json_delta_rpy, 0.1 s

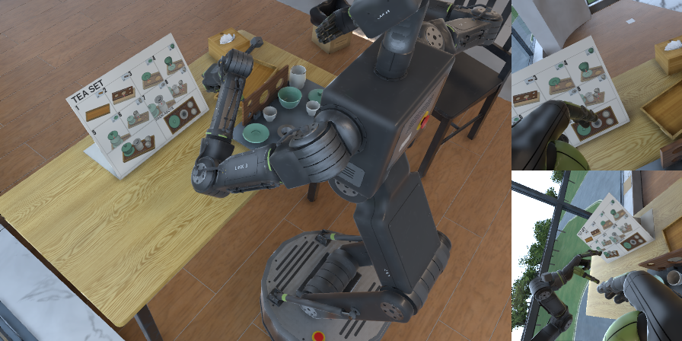R 302 -297 391, -29 95 11, 85 31 -42, 96, tips 15 -12 123, 21 106 124, 4 106 125, -13 107 122, -28 104 102. L 489 -5 249, 0 -26 -97, -100 -2 0, 96, tips 15 12 123, 24 -105 124, 6 -106 125, -10 -39 70, -21 -38 62. Base. Camera -215 751 1158, 38 -49 -78, -78 -62 1

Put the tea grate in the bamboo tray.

{"right": {"index": {"index_x": -2.0, "index_y": 0.0, "index_z": 0.0}, "middle": {"middle_x": 0.0, "middle_y": -20.0, "middle_z": -3.0}, "ring": {"ring_x": 0.0, "ring_y": -15.9, "ring_z": 1.0}, "little": {"little_x": 0.0, "little_y": -5.0, "little_z": 2.0}}}
